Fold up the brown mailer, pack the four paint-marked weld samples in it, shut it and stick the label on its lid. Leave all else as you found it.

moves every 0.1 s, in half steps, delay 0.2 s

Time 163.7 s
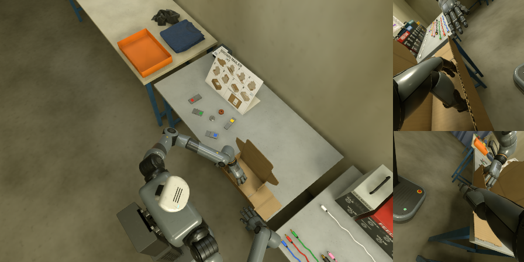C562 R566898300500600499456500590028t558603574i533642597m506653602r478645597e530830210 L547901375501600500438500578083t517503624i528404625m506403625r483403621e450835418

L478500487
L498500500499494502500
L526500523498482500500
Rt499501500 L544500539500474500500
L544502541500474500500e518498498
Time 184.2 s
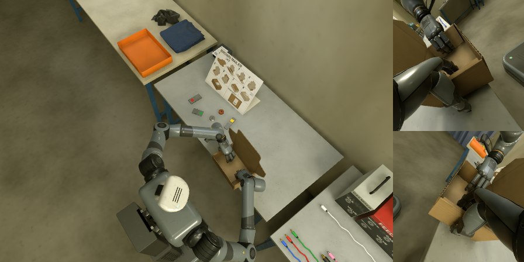C562 R557900370500600500452500588041t516518623i526575624m506576624r485573621e548851265 L535903416502600500442502581084t517503624i528404625m506402624r483403621e439828423

Ri500501500
Rt502510500i499494501m500494502r501493501 Lm500501500
Rt502512500i499487497m500487496r501494502
Ri499487497m500487496
Ri499487496m500488495 Lm500501501
Ri499488495m500488494r500498500 Lm500501501
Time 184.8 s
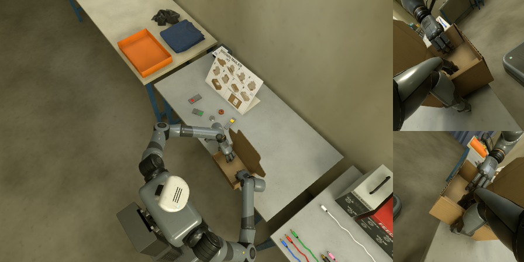C562 R557900369500600500452500588030t517521624i525568623m506568623r486568623e548851264 L535903416502600500442501581083t517503624i528404625m506403624r483403621e440828423

Ri499488495m500488494 Lt501499500
Ri499488495m500489494
Rt502509499i499488495m500489494
R502504500500502500500
R501504498 Lm500502500
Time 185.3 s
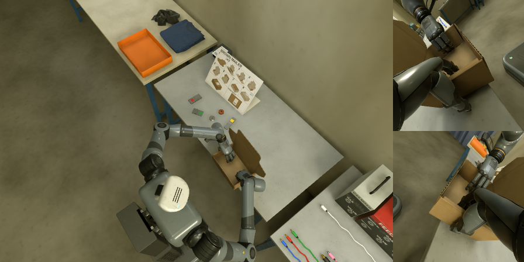C562 R557900369500600500452500588022t517520625i525558620m506559619r486566623e548851265 L535902416502600499442502581083t517503624i528404625m506403625r483403621e439828423

hold
Lt499500500
hold
Rt502512497i499489494m500489493r501489497
Rt503518495r501487496 Lt500501500
Rt504523494r501488495
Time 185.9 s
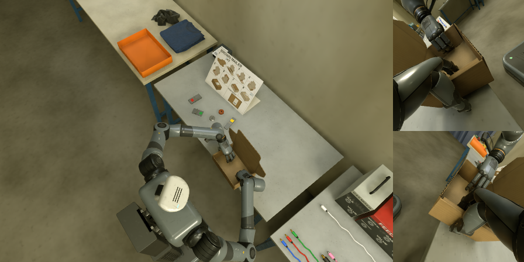C562 R557900370500600500452500588022t517518625i524556619m506557618r486566623e547851265 L535903416502600499442502581083t517503623i528404625m506403624r483403621e440828423

Rt505530492m500491495r501488494 Lm500503501
Rr501488494
Rt505526493m500494496r501489494
Rt504522495m500495496r501489493
Rt500498502r500495496 Lt500499501
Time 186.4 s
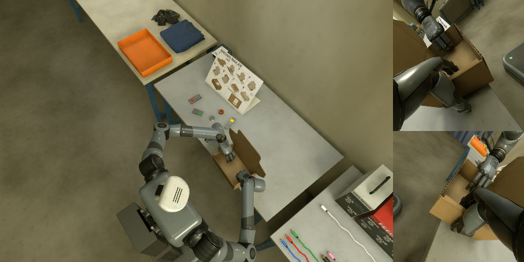C562 R557901369500600500452501588010t518524623i524550616m506551615r487551618e547851264 L535902416502600500442502581083t517504623i528404625m506405625r483403621e440828423

Rt500501502i500494497m500496497r500494495 Lm500500501
Ri500494496m500495496r501493494 Lt500498501m500499500
Rt500503501i500494496r501493494
Rt500503501i500494496m500497498r500493494 Lt501497500
Rt500504500i500494495m500496497
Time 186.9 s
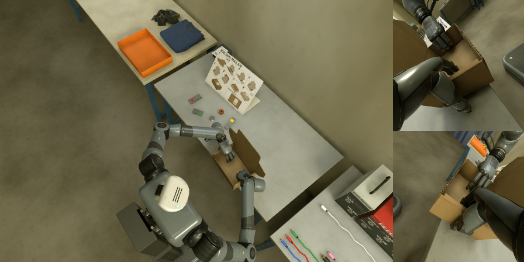C562 R557901369500600500452500588006t518522625i523544613m506545610r487544612e547852265 L535902416502600499442502581084t516504624i528404625m506404625r483403621e439828423

R500502500
R500508500 L500504500
R502512500t501507498i500496497r500504503
R502516500t501510496i500495496m500496497r500506505 Lt500501500
R501518498i500495496m500495496r499508506
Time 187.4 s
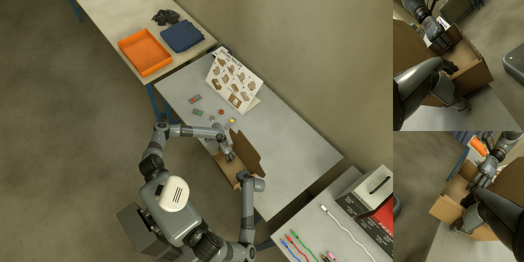C562 R557901369500600500452500588006t517518626i523540610m506542607r488541609e547852265 L535903416502600499442502581081t517502624i528404625m506403625r483403621e440828423

Rt502515495i500494496m500495495r500503502
Rt503520495i500495496m500495495r500499499
Rt503523496r500497498 Lt500501499m500501500
hold
L499486502
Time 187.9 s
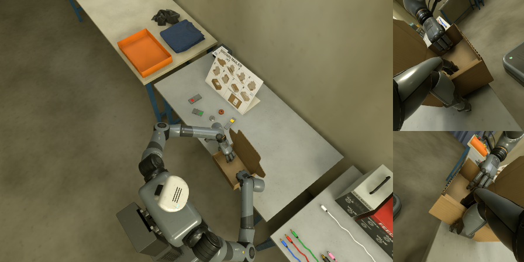C562 R557902370500600500452500588005t518518623i523538608m506541605r487547613e547852265 L535903416502600499442502581083t517503624i528404625m506403625r483403621e440828423

R503508497 L497448505
L498412509
R503506497 L494394510t500500501e478448521
R503504497 L487398515500494500500m500499500
R501502498 L478408528498482500500
